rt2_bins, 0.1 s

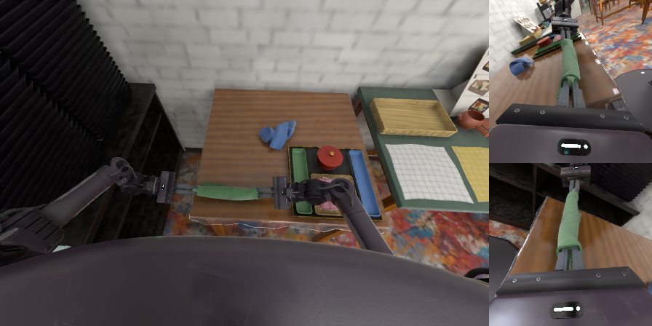R 389 -30 751, 13 87 -47, 89 10 44, 6. L 388 210 747, 5 -95 -29, -89 8 -44, 5. Base. Head 3 60. Camera 120 5 1433, 50 2 -87, 5 -100 0

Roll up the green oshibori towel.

0 126 128 126 129 137 126 242 126 128 127 128 135 130 242 128 128 128 128 128
